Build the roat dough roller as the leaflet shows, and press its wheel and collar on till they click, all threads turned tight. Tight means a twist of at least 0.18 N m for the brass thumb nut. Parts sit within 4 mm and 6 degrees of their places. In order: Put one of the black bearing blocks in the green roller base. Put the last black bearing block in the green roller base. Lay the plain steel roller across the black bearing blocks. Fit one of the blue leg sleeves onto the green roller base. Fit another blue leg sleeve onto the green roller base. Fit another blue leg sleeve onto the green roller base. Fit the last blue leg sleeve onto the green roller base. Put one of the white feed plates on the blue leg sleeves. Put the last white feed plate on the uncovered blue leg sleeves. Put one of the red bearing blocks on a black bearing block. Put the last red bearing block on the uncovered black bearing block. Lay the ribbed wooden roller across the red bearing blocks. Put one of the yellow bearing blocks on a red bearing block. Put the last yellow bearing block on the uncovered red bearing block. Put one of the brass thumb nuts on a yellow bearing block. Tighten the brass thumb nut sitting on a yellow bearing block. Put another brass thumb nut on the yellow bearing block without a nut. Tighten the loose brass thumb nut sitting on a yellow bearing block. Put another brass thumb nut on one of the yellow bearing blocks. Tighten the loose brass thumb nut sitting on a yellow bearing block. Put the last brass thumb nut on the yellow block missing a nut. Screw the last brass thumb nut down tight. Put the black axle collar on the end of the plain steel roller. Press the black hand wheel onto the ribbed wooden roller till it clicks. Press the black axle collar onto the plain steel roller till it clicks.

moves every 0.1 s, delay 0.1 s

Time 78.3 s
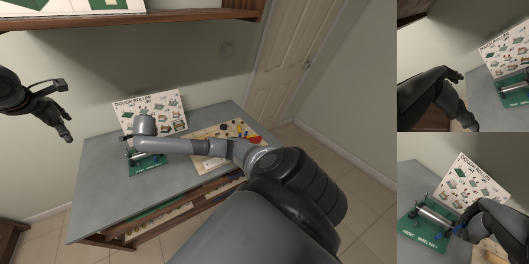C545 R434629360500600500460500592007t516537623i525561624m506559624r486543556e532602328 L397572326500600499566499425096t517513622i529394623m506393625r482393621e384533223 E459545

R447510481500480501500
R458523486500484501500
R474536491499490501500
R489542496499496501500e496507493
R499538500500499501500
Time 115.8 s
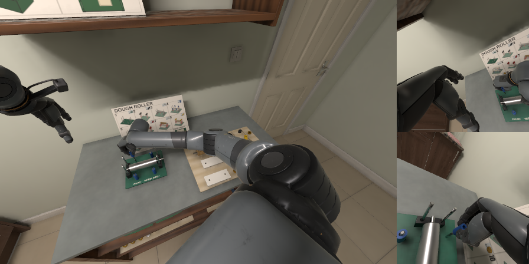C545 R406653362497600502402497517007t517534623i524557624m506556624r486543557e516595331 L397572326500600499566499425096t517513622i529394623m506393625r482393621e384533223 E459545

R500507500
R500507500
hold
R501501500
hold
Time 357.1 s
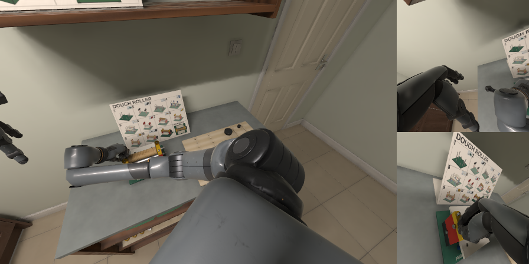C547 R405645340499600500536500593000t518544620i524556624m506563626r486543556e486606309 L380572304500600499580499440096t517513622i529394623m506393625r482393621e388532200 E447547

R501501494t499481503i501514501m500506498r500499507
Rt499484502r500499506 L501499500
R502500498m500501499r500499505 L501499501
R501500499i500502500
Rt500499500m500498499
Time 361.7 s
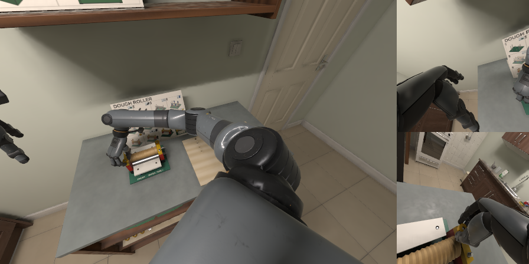C547 R409646339499600499461499408019t517529623i525564624m506566624r487540566e500583341 L380572304500600499580499440096t517513622i529394623m506393625r482393621e388532201 E447547

Rt501516495i500494499m500492497r500500497
Rt502518495i500494499m500490497r500500497
Rt502521493i499492498m500488496r500500497
Rt503523491i499491497m500487495r500500497
Rt503527489i499489496m500486494r500500497
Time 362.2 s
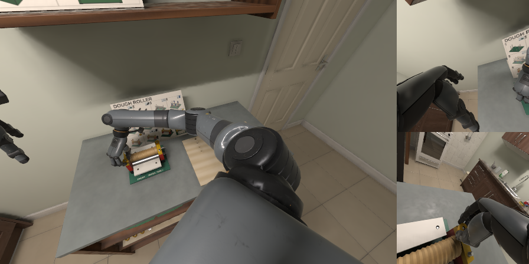C547 R409646339499600499461499408015t517531623i525562624m506565624r487540561e500583341 L380572304500600499580499440096t517513622i529394623m506393625r482393621e388532201 E447547

Rt504532486i499487495m500484493
R499499499500516500500t504532485i499486495m500483492r500501498
R499499499500539500500t504534484i499484494m500481492r500501498
R500499498500536500500
R500499499500516501500r500501499
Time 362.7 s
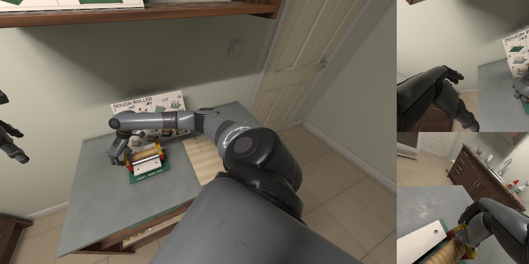C547 R409646339500600500432500426014t517532623i525561623m506565624r487541558e508585343 L380572304500600499580499440096t517513622i529394623m506393625r482393621e388532201 E447547

hold
R499499500t504530487i499487495m500483492r500501499
R499499500500501500500t504528488i499489496m500484493r500501499
R499499500500510500500t504533486i499486495m500482492
R500499500500522500500t504535484i499485494m500481491r500501500
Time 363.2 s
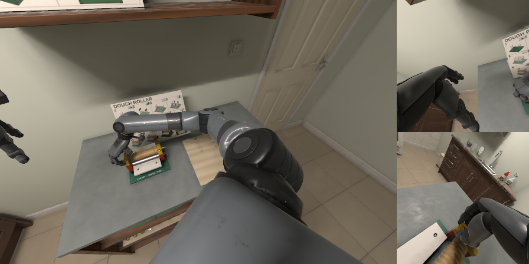C547 R409646339499600500426499433014t517532623i525561623m506564624r486542556e512586344 L380572304500600499580499440096t517513622i529394623m506393625r482393621e388532201 E447547

R500499500500521500500
Rt503531486i499486495m500483492
Rt504532486m500482492
Rt503525490i499489496m500485494
R500499500500501500500t503528488i499488495m500484493
R500500500500513500500t504532486i499486495m500482492
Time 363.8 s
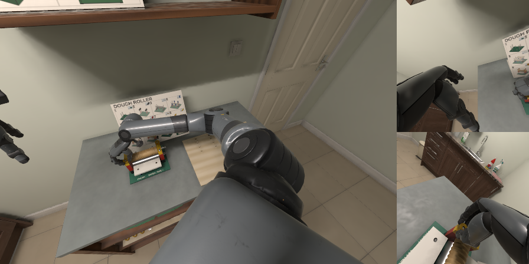C547 R409646339499600500413499451014t517532623i525561624m506564624r486543556e517586344 L380572304500600499580499440096t517513622i529394623m506393625r482393621e388532201 E447547

R500500500500529500500t503529488i499487495m500484492
R500499499500526500500t502525490i499489496m500486493
R500499500500512500500t503528488i499487495m500483492
Rt504532486i499485494m500481491
R500499500t503528488i499487495m500483493
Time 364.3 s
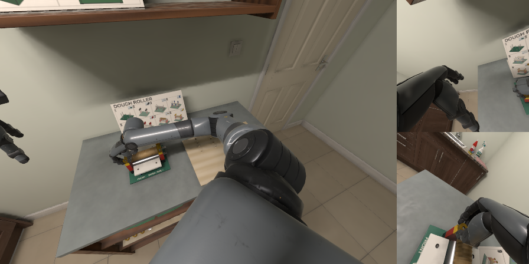C547 R409646339499600500402499481014t517532623i525561624m506565624r486543556e522589343 L380572304500600499580499440096t517513622i529394623m506393625r482393621e388532201 E447547

Rt502523491i499490496m500486494
Rt501511497i500495499m500493498
Rt500499500i500501500m500499500
Rm500501500
Rt500499500i500501500m500502500
Rt500499500i500502500m500502500
Rt500497500i500504500m500503500
Rt500493500i501507500m500505500r500498504
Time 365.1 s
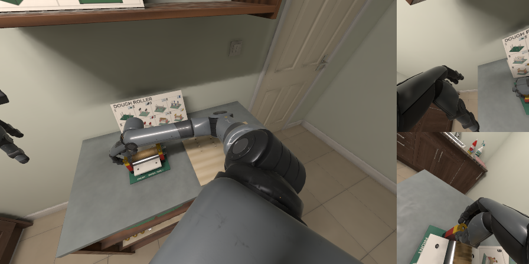C547 R409646339499600500402499481020t517529623i525564624m506567625r486543556e522589343 L380572304500600499580499440096t517513622i529394623m506393625r482393621e388532201 E447547

Rt500494500m500503499r500497506
Ri500503500r500498507
Rt500499500m500499500r500499506
Rr500500504
hold
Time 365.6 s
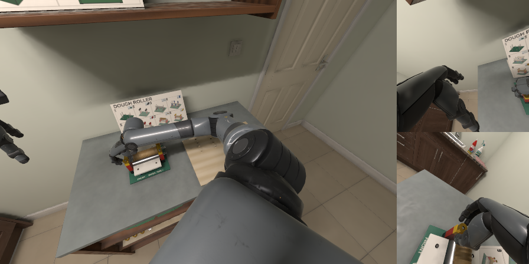C547 R409646339499600500402499481031t517523623i526570624m506571624r487540564e522589343 L380572304500600499580499440096t517513622i529394623m506393625r482393621e388532201 E447547

hold
R500500501500482500500
R501500502500464499500
R500498502500457500500
R499499500500456500500
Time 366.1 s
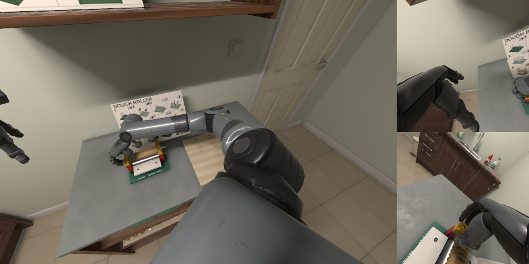C547 R409646339500600500414500449031t517523623i526570624m506570625r487540566e518585345 L380572304500600499580499440096t517513622i529394623m506393625r482393621e388532201 E447547

R499499500500456500500
R499499499500459500500
R499499499499475500500
R500500500499491500500
hold
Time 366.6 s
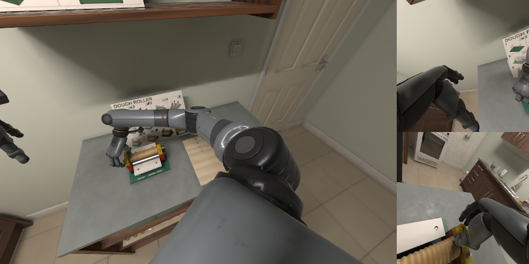C547 R409646339499600499461499408031t517523623i526570624m506570625r487540566e500582342 L380572304500600499580499440096t517513622i529394623m506393625r482393621e388532201 E447547

hold
hold
hold
R500501500t499499501
hold
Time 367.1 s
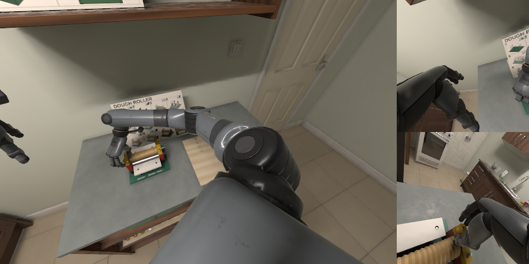C547 R409646339499600499462499408030t517523623i526570624m506570625r487540566e499582342 L380572304500600499580499440096t517513622i529394623m506393625r482393621e388532201 E447547

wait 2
R500502501
Rt499498500
Rt500506500i500496501m500494500
Ri499491501m500489500
Ri499490500m500495500
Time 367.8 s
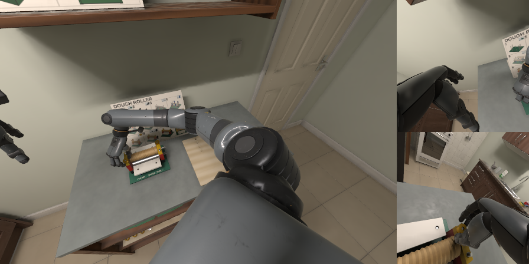C547 R409646339499600499462499408025t517527624i525568625m506567625r487540566e499582342 L380572304500600499580499440096t517513622i529394623m506393625r482393621e388532201 E447547

Rt500503500m500500499
Rt500509498i500497499m500495498
Rt502523492i499491496m500488495r500500498
Rt503528489i499487495m500485494r500500497
Rr500500497
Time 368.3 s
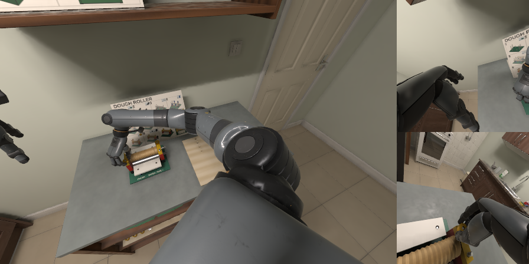C547 R409646339499600499462499408016t517531624i525562624m506564624r487540565e499582342 L380572304500600499580499440096t517513622i529394623m506393625r482393621e388532201 E447547

Ri499487496m500485494r500500497
Rr500500497
Rr500500497
hold
Rt502526490i499487495r500501497
hold
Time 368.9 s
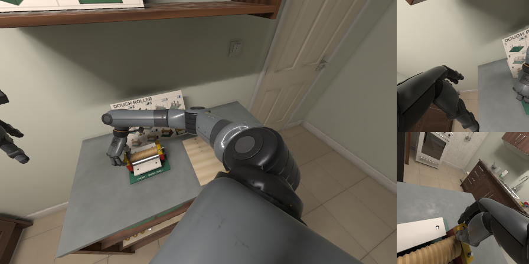C547 R409646339499600499462499408015t517531623i525562625m506563625r487540560e499582341 L380572304500600499580499440096t517513622i529394623m506393625r482393621e388532201 E447547

hold
R500499499r500501499
hold
hold
hold
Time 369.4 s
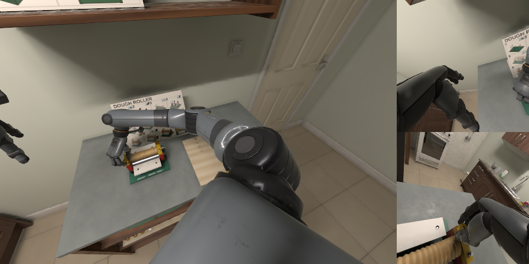C547 R409646339499600499462499408015t517531623i525562624m506563625r487542557e500582341 L380572304500600499580499440096t517513622i529394623m506393625r482393621e388532201 E447547

R500500500501523499500
R500499499500543499500
R500499499500532501500t503530487i499486495m500484493r500501499
R500499500500512501500t504533485i499484494m500482492
Rt505536482i499483493m500480490
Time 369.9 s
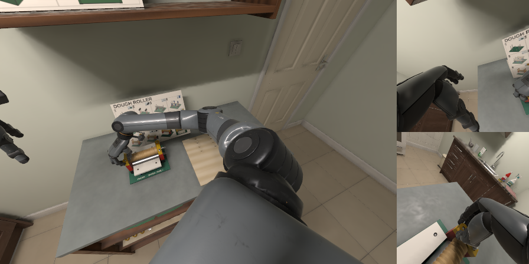C547 R409646339499600500428500431015t516531623i525561624m506564625r486543557e510584344 L380571304500600499580499440096t517513622i529394623m506393625r482393621e387532201 E447547

R499499500500500500500t505533485i499485494m500481491
Rt504529488i499486495m500483492
R500499500500502500500t505534484i499484494m500481491
R500499500500514500500
R500500500500523500500t504527489i499488496m500484493
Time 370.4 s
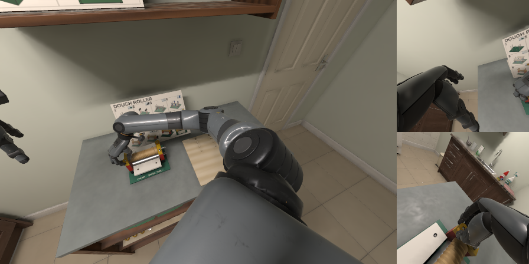C547 R409646339500600500425500434014t516531623i525561624m506564625r486543556e512584344 L380572304500600499580499440096t517513622i529394623m506393625r482393621e388532201 E447547

R500499500500518500500t503526490i499489496m500485493e513498503
hold
Rt504527489i499487496m500484493
Rt503526490i499488496
R500499500500503500500t504529488i499486495m500483492
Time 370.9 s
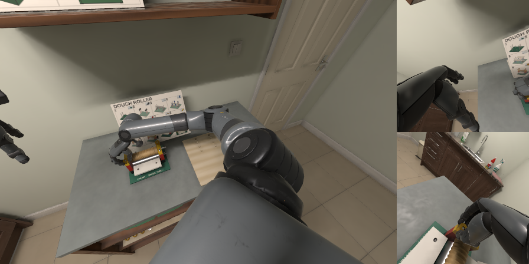C547 R409646339500600500413500451015t517531623i525562625m506564625r486543556e517584345 L380572304500600499580499440096t517513622i529394623m506393625r482393621e388532201 E447547

R500500500500517500500t504528488i499487495
R500499500500530500500t503526490i499488496m500485493
R500499500500523501500
R500499500t504529488i499486495m500483493
Rt505533485i499484494m500481491
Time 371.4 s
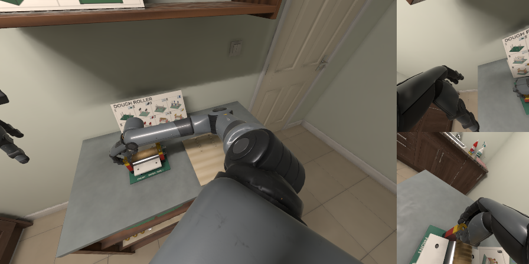C547 R409646339499600500402499480015t516531623i525561625m506564625r486543556e522587345 L380572304500600499580499440096t517513622i529394623m506393625r482393621e388532201 E447547

Rt505536483i499483493m500479490
Rt504528489i499487495m500484493
Rt501510497i500496499m500494498
Rt500499500i500501500m500501500
Rt500499500i500501500m500501500
Rt500499500i500502500m500502500
Rt500499500i500502500m500502500
Rt500495500i501505500m500505500r500499502
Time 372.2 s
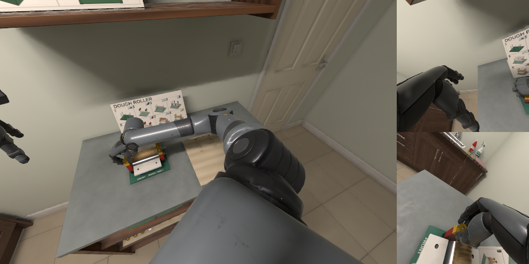C547 R409646339499600500402499480020t516529624i525564625m506566625r486543556e522587345 L380572304500600499580499440096t517513622i529394623m506393625r482393621e388532201 E447547

Rt500492500i501506500m500505500r500499505
Rt500495500m500503500r500499505
Rr500499505
Rm500499499r500499505
Rr500499504
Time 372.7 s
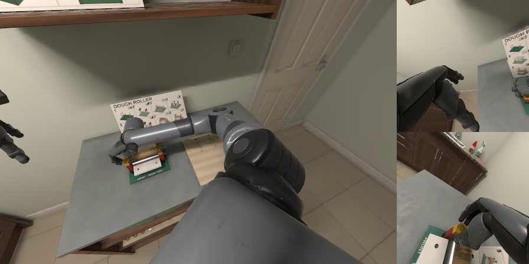C547 R409646339499600500402499480032t516522624i526570625m506571625r487541563e522587345 L380572304500600499580499440096t517513622i529394623m506393625r482393621e388532201 E447547

Rr500499503
hold
Rt501501500
Ri500499500
R500499500500498500500t500502500
R500498501500493500500t500501500
R501499502500482499500
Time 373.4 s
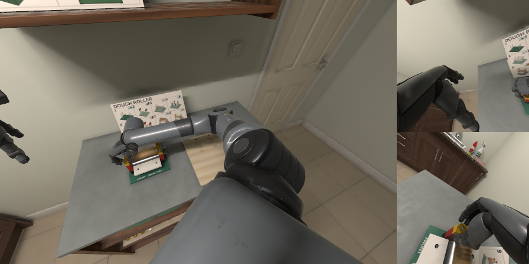C547 R409646339499600500402499479030t517523624i526570625m506570624r487540566e522586345 L380572304500600499580499440096t517513622i529394623m506393625r482393621e388532201 E447547

R501500501500473499500
R499499500500469500500
R499499500500470500500
R500499500500480500500
R500499500
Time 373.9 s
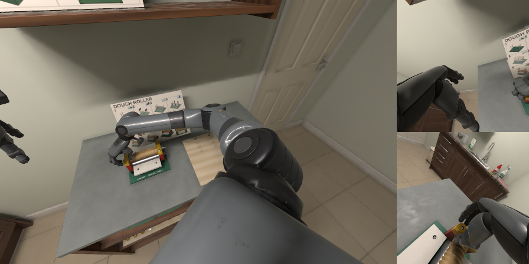C547 R409645339500600500422500437030t517524624i526569625m506570624r487540566e513582346 L380572304500600499580499440096t517513622i529394623m506393625r482393621e388532201 E447547

hold
hold
hold
hold
R500500500500503500500t500506500i499494500m500495500
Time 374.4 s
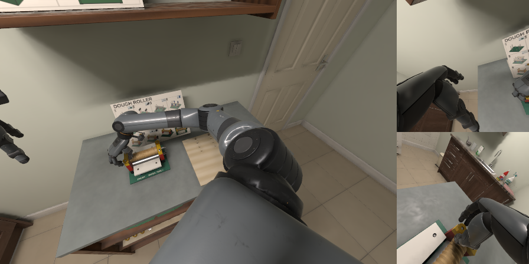C547 R409645339500600500426500432030t517524624i526569625m506570624r487540566e511582345 L380572304500600499580499440096t517513622i529394623m506393625r482393621e388532201 E447547

R500500500500509500500t500511500m500489500
R501501499500524500500t500505500i499494500
R501501499500538500500t500499500i500498500m500498500e527515497
R501500499500544500500t501508497i500495498m500499498r500500499
R501500499500547501500t502517495i499492497m500494497r500500497e519527487
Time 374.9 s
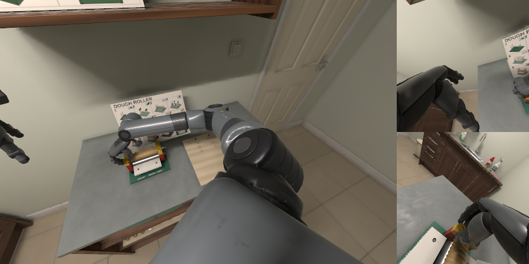C547 R409645339500600500408500460019t516528624i525565625m506564625r487540566e518585345 L380572304500600499580499440096t517513622i529394623m506393625r482393621e388532201 E447547

R500500499500548501500t503522493i499489497m500489496
R499499499500552500500t503519494i499490497m500488495r500500497
R499499500500556500500r500500497
R499499501501558500500r500500497
R500499501501559500500r500500497
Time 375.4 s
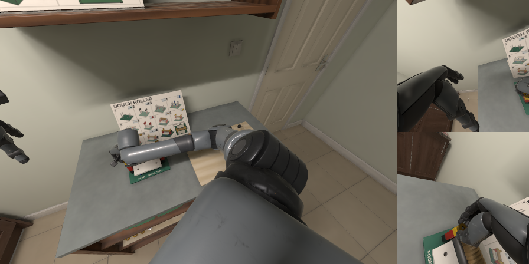C547 R409645339500600499414500552016t516532623i525563625m506565625r487540562e521601335 L380572304500600499580499440096t517513622i529394623m506393625r482393621e388532201 E447547

R500499501501559500500t503515495i499492498m500490496r500500497e457516468
R500499501501559500500t503517494i499491497m500489495
R501499501500559499500t503515495i499493498m500490496r500501498
R502499500500554499500t504518494i499493497m500489495e451493472
R502499498500534499500t504519494m500488495r500501499
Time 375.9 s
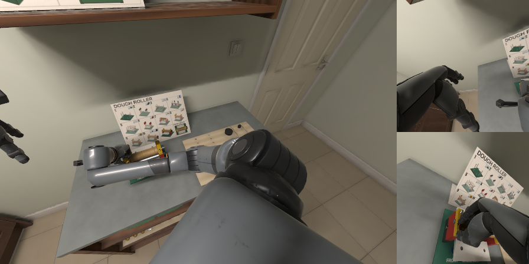C547 R409646339499600499508501600016t516531623i525561624m506565625r487540558e498609316 L380572304500600499580499440096t517513622i529394623m506393625r482393621e388532201 E447547

R503499498500512499500r500501499
Ri499492498r500501499
hold
Rt504514496i499493498m500491497r500501500
Rt501505499i500497499m500497499r500500501
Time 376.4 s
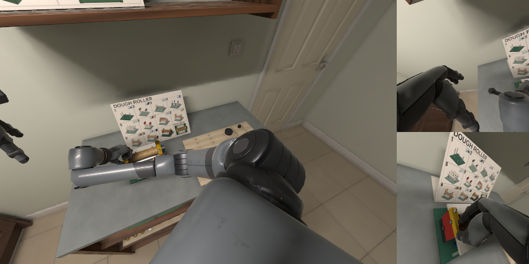C547 R409645339500600500537500593016t515532623i525563625m506565625r486543557e490607312 L380572304500600499580499440096t517513622i529394623m506393625r482393621e388532201 E447547

Rt500499500i500500499m500501500r500499500
Rt500499500i500501500m500501500r500499500
Rt500499500i500501500m500502500
Rt500498500i500501500m500503500
R500500499t500494500i500504500m500505500r500500502
R499500499500500500500t501494500i500504500m500503500r500499505
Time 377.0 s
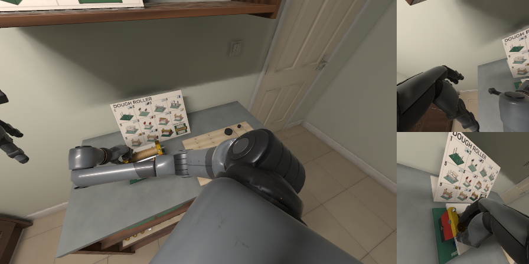C547 R409645339500600500537500593023t514528623i525567625m506568625r487542557e490607313 L380571304500600499580499440096t517513622i529394623m506393625r482393621e388532201 E447547

Rt502496500i500504500r500499505
R500500500i500501500r500499506
Rr500500505
hold
Rr500500502
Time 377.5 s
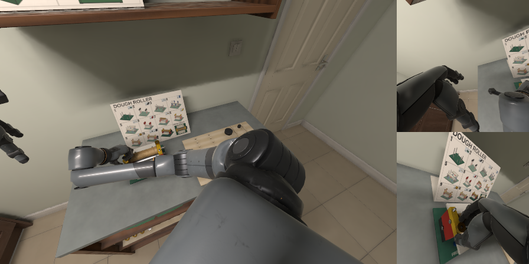C547 R409645339500600500537500593031t516524623i526571625m506571625r487540565e490607312 L380571304500600499580499440096t517513622i529394623m506393625r482393621e388532201 E447547

hold
hold
R500500500500479500500
R500500500500457500500e538504528
R502500500500449500500
R502500500500448500500
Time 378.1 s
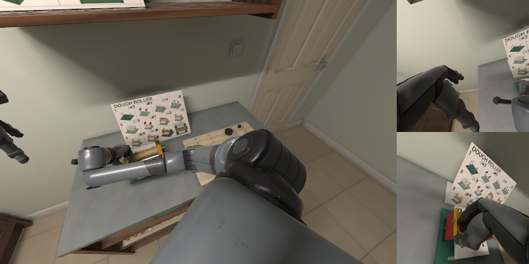C547 R409645339500600500497500600031t516524623i526570625m506571625r487540567e498608318 L380572304501600500580499440096t517513622i529394623m506393625r482393621e388532201 E447547

R502501500500448500500e544490532
R501501499499448500500
R501500499499447500500
R501499500500447501500
R502500500500448501500e519467527
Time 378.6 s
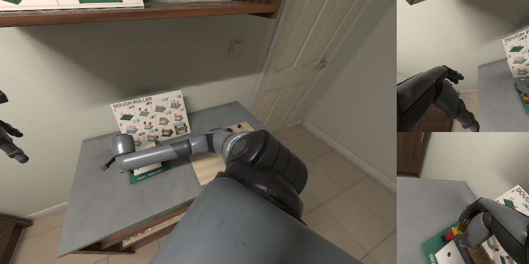C547 R409645339500600501416500554031t516524623i526570625m506571625r487540567e519602334 L380571304500600500580499440096t517513622i529394623m506393625r482393621e388532201 E447547

R502500501499449501500
R501499502499452500500
R500500502499454500500
R499499502499454500500
R499498501499455500500
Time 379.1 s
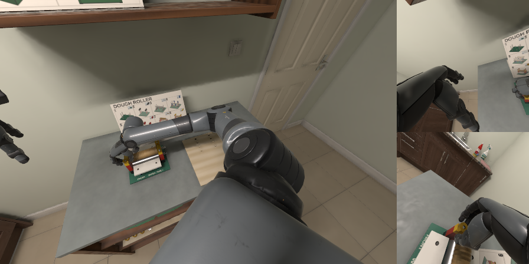C547 R409646339500600501406501465030t516524623i526570625m506570625r487540567e520584346 L380572304500600499580499440096t517513622i529394623m506393625r482393621e388532201 E447547

R499498500499453501500
R499499500499451501500
R499498500499459500500
R499499499500478500500
R500500500500493500500
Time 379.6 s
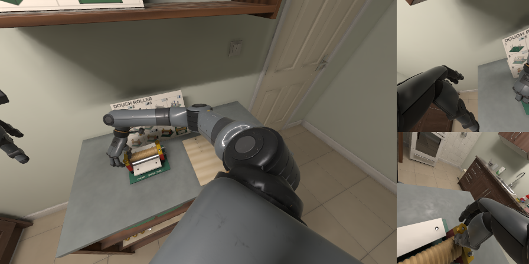C547 R409646339499600500460499408030t517524623i526570625m506570625r487540567e501581343 L380572304500600499580499440096t517513622i529394623m506393625r482393621e388532201 E447547

Rt500499501
hold
R500500500
Rt500498500
hold
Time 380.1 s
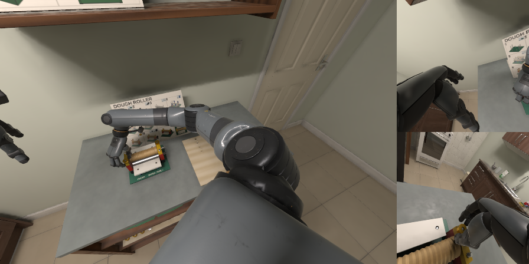C547 R409646339499600500462499408030t517524624i526570625m506570625r487540567e499580342 L380571304500600499580499440096t517513622i529394623m506393625r482393621e388532201 E447547

R500501501t499498500
R500501502
Rt499498500
hold
Rt499497500
hold
